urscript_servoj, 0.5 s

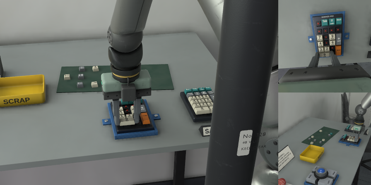R joints -37 35 -14 116 15 30 12, 456 191 42, 1 -1 -100, 0 -100 1, 37. Torso joints 514. Camera -424 318 647, 84 -15 -51, -18 -98 0
servoj([-0.6382, 0.6056, -0.2444, 2.0297, 0.2568, 0.5231, 0.2112])
rq_move(170)
set_torso([0.514])

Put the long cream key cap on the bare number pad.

servoj([-0.6363, 0.6083, -0.2420, 2.0312, 0.2587, 0.5171, 0.2099])
rq_move(135)
